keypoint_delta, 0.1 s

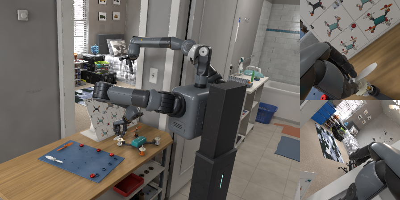R -108 357 1726, 11 90 41, -30 -37 88, 96, tips 17 -13 122, 29 106 123, 6 107 125, -18 107 121. L -131 741 1445, -2 100 1, 83 2 -56, 9, tips 16 -31 124, 24 -57 125, 6 -57 125, -14 -43 57. Base. Camera 828, 3 32 95, 100 -8 0

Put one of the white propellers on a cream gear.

R500500500t500500500i500500500m500500500r500500500 L500501500492500504507500494t501492498i500504499m500505498r500499500 B500500500
